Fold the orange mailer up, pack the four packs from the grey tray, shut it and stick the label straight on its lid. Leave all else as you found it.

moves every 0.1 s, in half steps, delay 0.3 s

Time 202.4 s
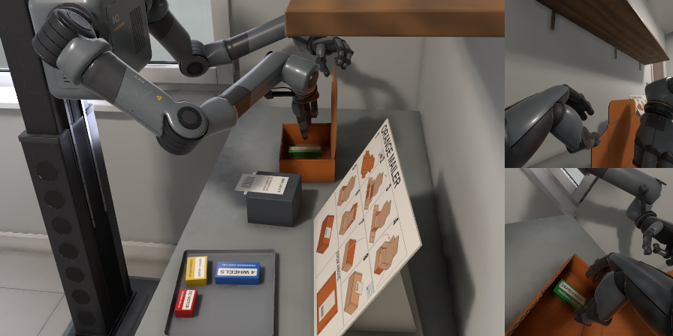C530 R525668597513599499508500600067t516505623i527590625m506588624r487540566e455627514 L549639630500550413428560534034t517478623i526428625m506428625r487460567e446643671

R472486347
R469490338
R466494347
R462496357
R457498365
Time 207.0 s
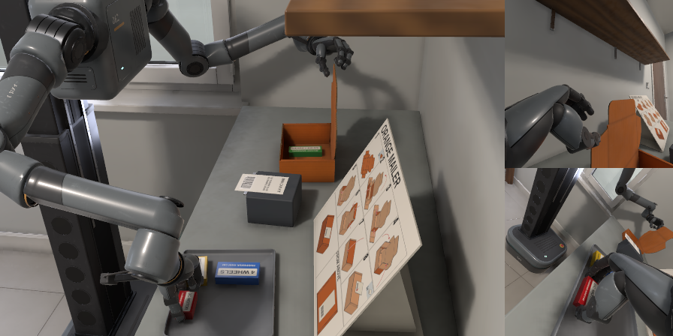C530 R456689454512599499510500599053t516513624i527582625m506583625r487540564e378612467 L549639630500550413428560534034t517478623i526428625m506428625r487460567e446643671

hold
R500498500r500500497
R500480500
R500454500
R500416500r500501499e480454489
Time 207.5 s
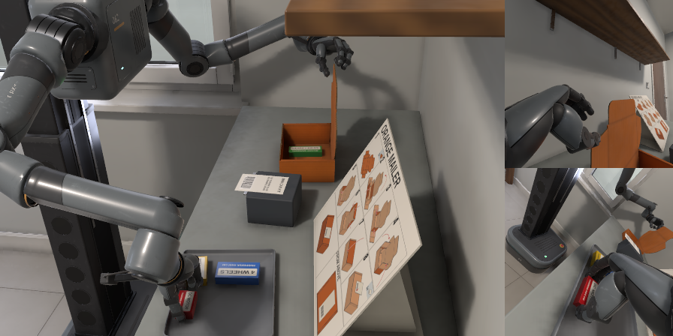C530 R456689454512599499510500599053t516513624i527582625m506582625r487540560e378612467 L549639630500550413428560534034t517478623i526428625m506428625r487460567e446643671

R506392505e483444486
R528408532
R557440565r500501499
R586462595
R602472619
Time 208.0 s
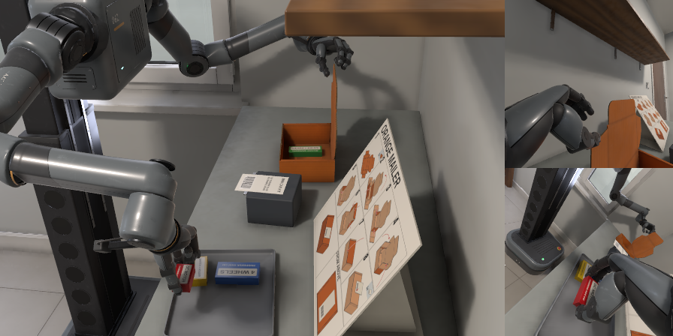C530 R459668457512599498510501599053t516513624i527582625m506582625r487541558e374602464 L549639630500550413428560534034t517478623i526428625m506428625r487460567e446643671

R597484622
R585492619
R577498617501498499500
R575500615
R574502617
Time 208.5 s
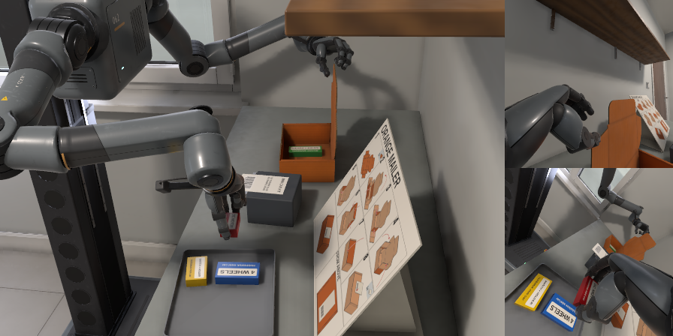C530 R483662487511599498510501599053t516513624i527582625m506582625r487542557e391607462 L549639630500550413428560534034t517478623i526428625m506428625r487460567e446643671

R574502620
R570500621
R567500621
R561502624
R556504627500498497500
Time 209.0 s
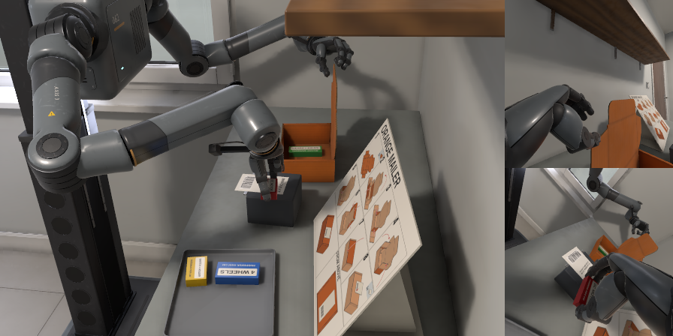C530 R502662518511599499509500600053t516513624i527582625m506582625r487542557e414618469 L549639630500550413428560534034t517478623i526428625m506428625r487460567e446643671

R547504627
R540508629
R529516629
R521522632
R512526635
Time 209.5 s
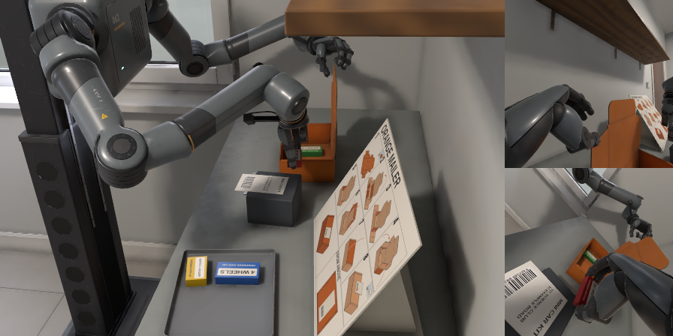C530 R517663552511599498508501600053t516513624i527582625m506582625r487542557e437625484 L549639630500550413428560534034t517478623i526428625m506428625r487460567e446643671

R505532629
R501544581
R499556527
R499564501
R498564496
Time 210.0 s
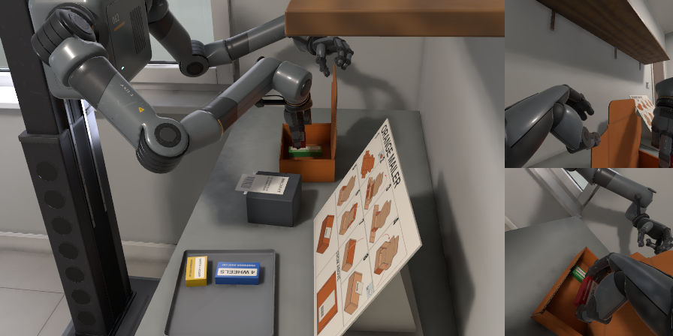C530 R520671584512599498508501600053t516513624i527582625m506582625r487542557e448629503 L549639630500550413428560534034t517478623i526428625m506428625r487460567e446643671

R499562499
R500558503t502515498i499492499m500492498r500501500
R499536501t501505500i500497500m500497500
R499512499500500500500t500499500i500501500m500501500r500499500
Rt500499500i500502500m500502500r500499500
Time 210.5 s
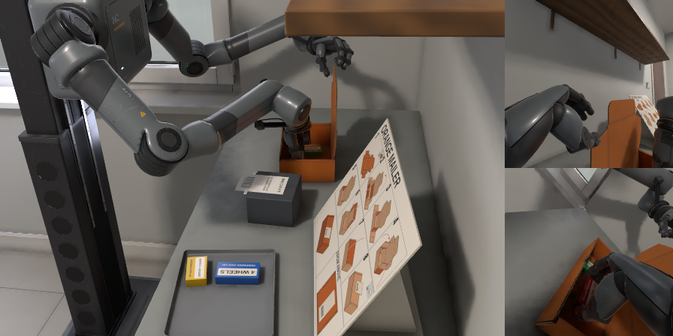C530 R520688584512599499508500600053t516513623i527582625m506582625r487542557e445633506 L549639630500550413428560534034t517478623i526428625m506428625r487460567e446643671

Rt500499500i500502500m500502500
Rt500498500i500503500m500502500
Rt500494500i501506500m500505500r500500502
Ri501507500m500504500r500499505
Ri501507500m500502500r500498506
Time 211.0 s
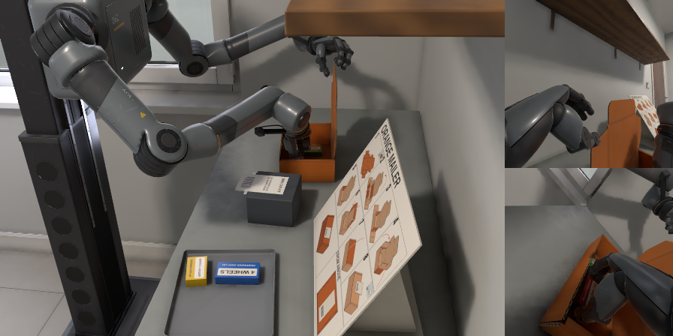C530 R520689584512599499508500600057t516510624i527583625m506585625r487542557e445634506 L549639630500550413428560534034t517478623i526428625m506428625r487460567e446643671

Rt500499500r500499506
Ri500503500r500500505
hold
Rr500500502
Ri500501500r500500501
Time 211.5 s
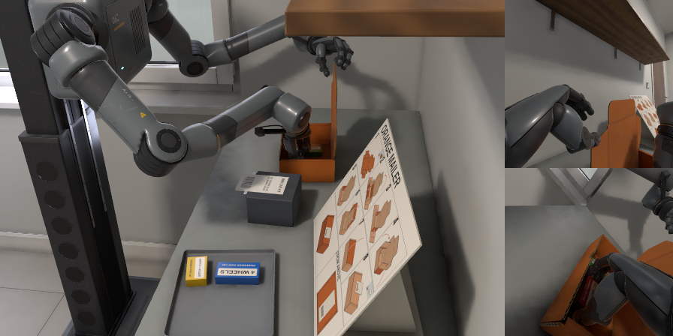C530 R519689584512599499508500600068t516505624i528590625m506588625r487540564e445634506 L549639630500550413428560534034t517478623i526428625m506428625r487460567e446643671

Ri500500499
R500496500i500499500
R500472500
R501440499t501497500i500501500m500503500
R496408493t501491500i501507500m500509500
R488394481t500489500i501508500m500511500
R491416442t500492500
